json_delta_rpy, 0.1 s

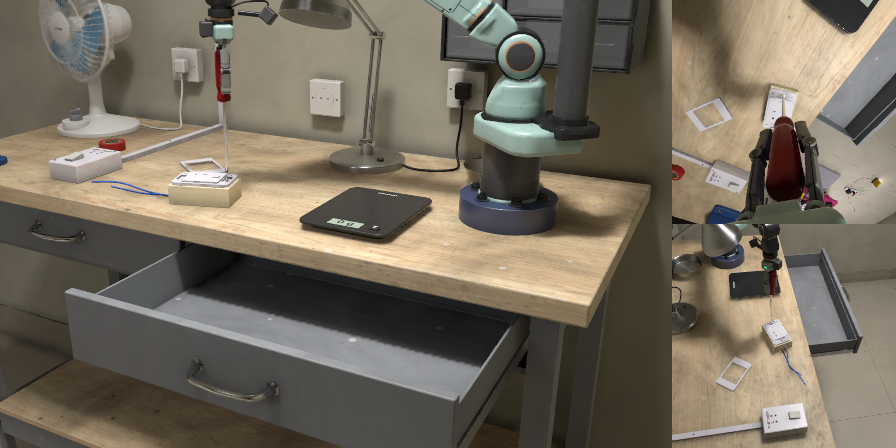R 456 -238 380, 2 -1 -100, -2 100 -1, 27. Camera 658 1141 617, -27 -90 -35, -96 29 0

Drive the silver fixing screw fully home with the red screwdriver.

{"arm": {"rotation": {"roll": 0.0, "pitch": 0.3, "yaw": 11.9}, "grip": 0.00}}
